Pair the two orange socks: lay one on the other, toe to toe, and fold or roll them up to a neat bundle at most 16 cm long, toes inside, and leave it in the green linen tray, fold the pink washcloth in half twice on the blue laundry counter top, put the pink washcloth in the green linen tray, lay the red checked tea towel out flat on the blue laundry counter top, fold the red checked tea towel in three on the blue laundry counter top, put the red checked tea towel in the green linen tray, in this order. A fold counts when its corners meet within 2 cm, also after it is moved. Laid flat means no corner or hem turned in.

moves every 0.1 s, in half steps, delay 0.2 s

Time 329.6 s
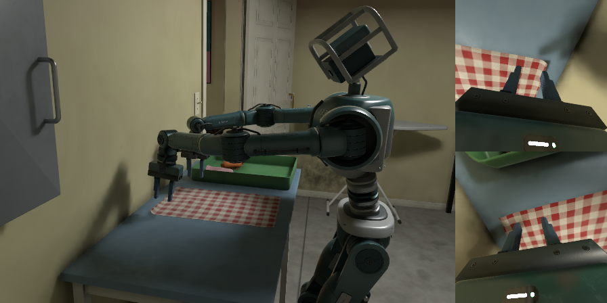C514 R473622635500600500597500476041e545561656 L451623572490600502404490524040e510561519

L500500500
hold
B499500500
B490501500
B476501501
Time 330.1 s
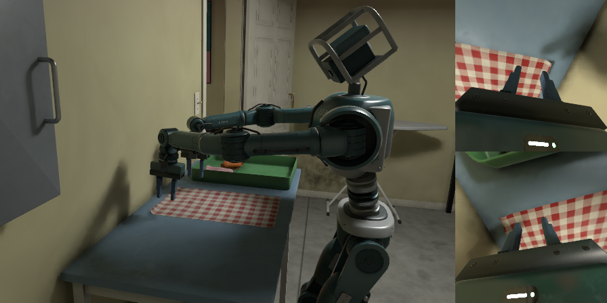C514 R473622635500600500597500476041e545561656 L452622571493600502403493524040e510561518

B466500501
B467500501
B479500501
hold
hold
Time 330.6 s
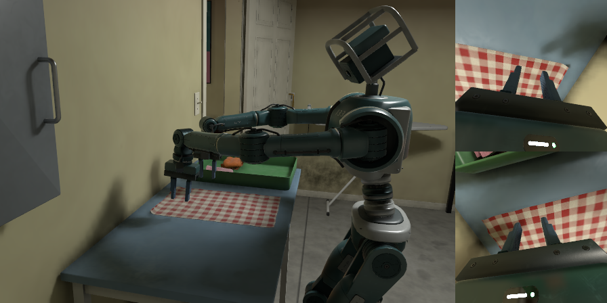C514 R487622631500600500597500476041e557561653 L466621567492600502403492524040e522561515

hold
hold
hold
hold
hold
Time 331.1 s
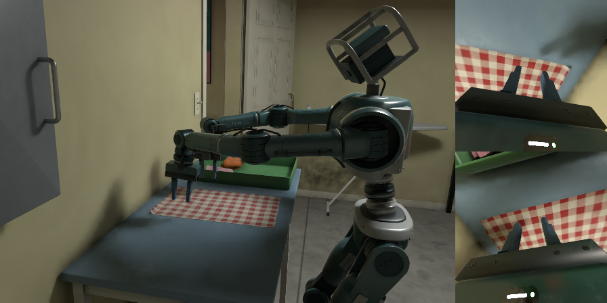C514 R487622631500600500597500476041e558561652 L466622567493600502403493524040e524561514

R499516498500500500503 L512516501498500496503
R499534498500498500505 L522536500498498492506
R497550499 L527552500498498492500
R496558500 L525558500498498492500
R498554496 L516554501499500494500
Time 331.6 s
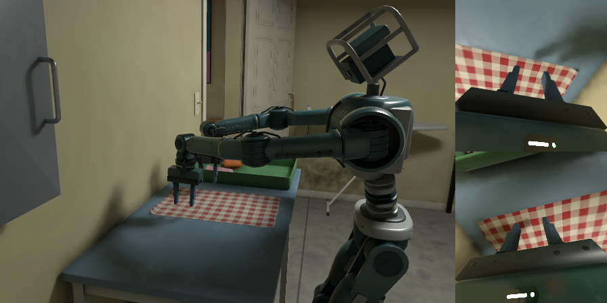C514 R487627631500600500597500477046e558563651 L469627567497600501403496523046e524562515

R499540498 L507542501
R500522500 L502522499
R501510502500500500490 L502510499500500500490
R504510500 L504510498
R506510499498500501490 L508510498500500500490
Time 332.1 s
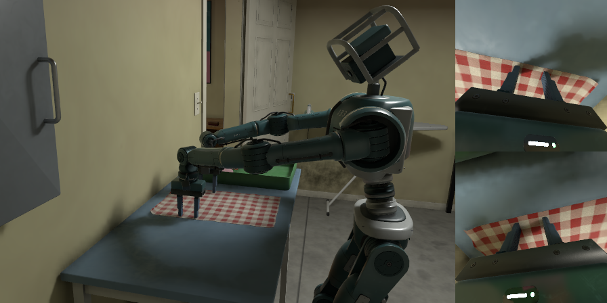C514 R486637630500600500597500477045e558568648 L472637567500600500403500523046e525568516

R508510498498500501490 L508510498500500500490
R511510499500500500490 L510510497499500498490
R511510499500500500490 L507510496500500500490
R510510497499500498490 L509510495500500500490
R511510499 L509510495500500500491
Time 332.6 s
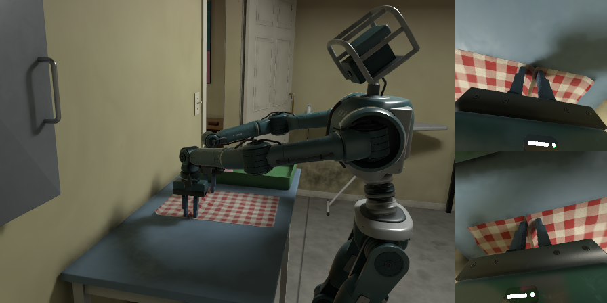C514 R488637630500600500597500477017e559568651 L475637567500600500403500523021e525568514

R511510499500500500495 L509510495499500498493
R511510499500500500495 L509508495
R511510499 L510510497499500498495
R508510498
R506508499 L504506498
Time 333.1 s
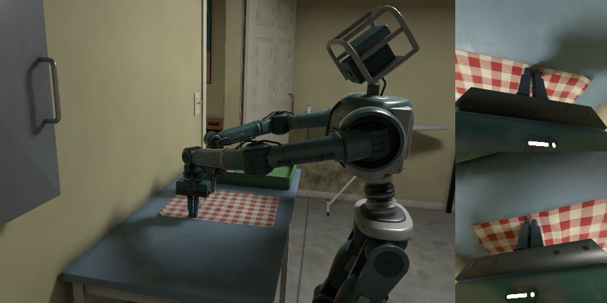C514 R491637629499600500597501477003e560568654 L477637566500600500403500523003e525568510

R504496500 L501494497
R503482501 L501480497
R500480500 L500480500
hold
hold
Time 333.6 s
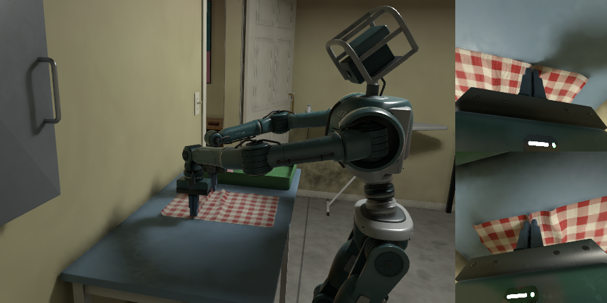C514 R491634629500600500597500477003e561567655 L477635566500600500403500523002e525567509

hold
hold
hold
L500498500
hold
hold
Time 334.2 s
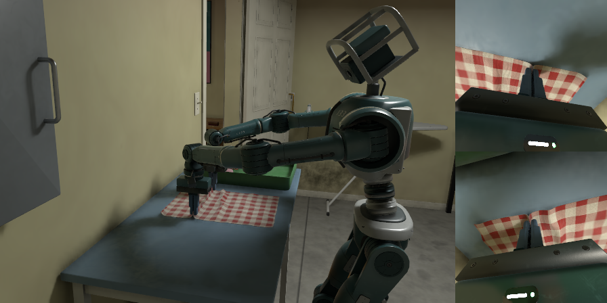C514 R491634629500600500597500477003e561567656 L477634566500600500403500523002e525567509

hold
R508480498 L508480498501500502500
R519456497501500502500 L518456495500500504500
R531432495500500504500 L531432491500500504500
R543420491500500504500 L544420489502500504500
R554420487502500504500 L554420487503500505500
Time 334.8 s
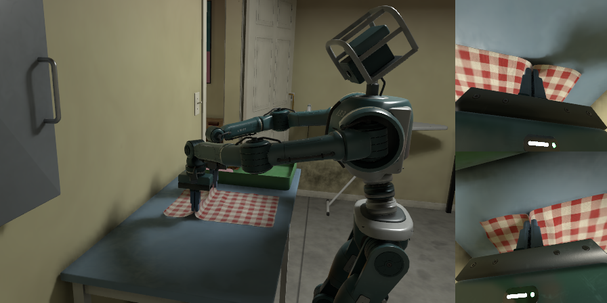C514 R493629629499600500597501477003e562564659 L479629566499600500403499523002e524564505

R567426485502500504500 L566426484500500504500
R575434483500500504500 L574432482500500504500
R580442481500500504500 L578440482502500504500
R588460479502500504500 L586458480502500504500
R594480478503500505500 L594480478501500506500
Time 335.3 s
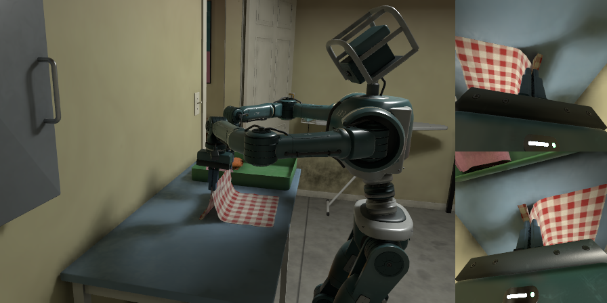C514 R509608625494600501597506477003e571555672 L495608562493600501403493523002e526554491

R593514479502500508500 L591514480502498508500
R586542480500500509500 L585542481502498508500
R574560482502500508500 L572560483502500508500
R561566484502500508500 L561566486503500510500
R545568488502500508500 L546570489503500510500e506530495
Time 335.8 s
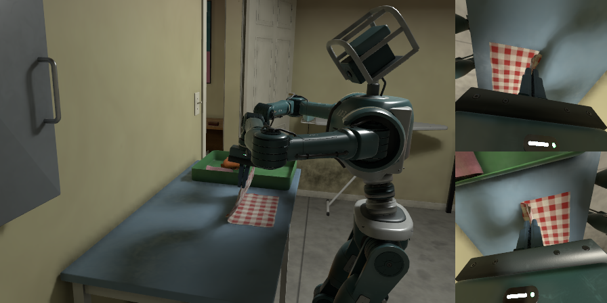C514 R534607620486599503596514478003e581554682 L520607556486599503404486522002e530554479

R532568492502500508500 L532568492502500508500e504530495
R522560495501500506500 L521560496502500508500e503528496
R513548495500500504500 L512548496501500506500
R508528498 L506526499
hold
